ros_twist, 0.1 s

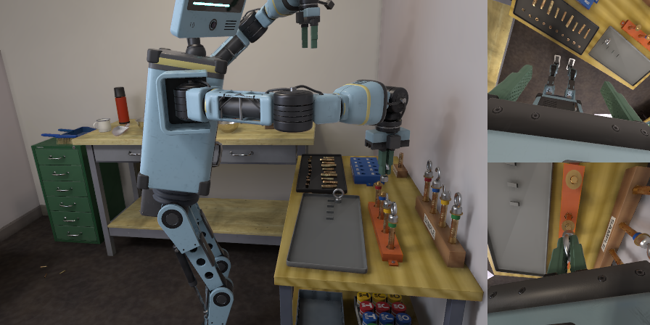R 566 -378 179, 0 0 -100, 100 4 0, 7. L 453 26 537, 1 0 -100, 0 -100 0, 110. Base. Camera 72 -1334 558, 8 95 -31, 99 -10 -6

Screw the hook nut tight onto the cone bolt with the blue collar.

right_twist: {linear: {x: -0.003, y: 0.007, z: -0.068}, angular: {x: 0.00, y: 0.00, z: 0.00}}
right_gripper: {position: 0.000}
left_twist: {linear: {x: 0.000, y: 0.000, z: 0.000}, angular: {x: 0.00, y: 0.00, z: 0.00}}
left_gripper: {position: 0.110}
cmd_vel: {linear: {x: 0.000, y: 0.000}, angular: {z: 0.00}}
